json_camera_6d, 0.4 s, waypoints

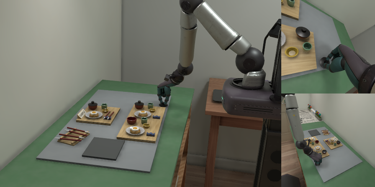R 121 42 1809, -3 94 34, -71 -26 66, 3, tips 15 34 125, 16 61 126, 6 44 74, -10 40 66, -21 39 60. Base. Camera 689, 3 -94 -34
{"arm": {"position": [0.121, 0.042, 1.809], "rotation": [-0.706, 0.221, -0.673, -0.708, -0.260, 0.657], "gripper": 0.003, "thumb": [0.015, 0.034, 0.125], "index": [0.016, 0.061, 0.126], "middle": [0.006, 0.044, 0.074], "ring": [-0.010, 0.040, 0.066], "little": [-0.021, 0.039, 0.060]}, "base": [0.000, 0.000, 0.000]}

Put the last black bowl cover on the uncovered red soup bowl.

{"arm": {"position": [0.120, 0.029, 1.802], "rotation": [-0.703, 0.223, -0.676, -0.711, -0.258, 0.654], "gripper": 0.000, "thumb": [0.016, 0.043, 0.122], "index": [0.017, 0.052, 0.123], "middle": [0.006, 0.044, 0.070], "ring": [-0.010, 0.040, 0.062], "little": [-0.020, 0.040, 0.056]}, "base": [0.000, 0.000, 0.000]}
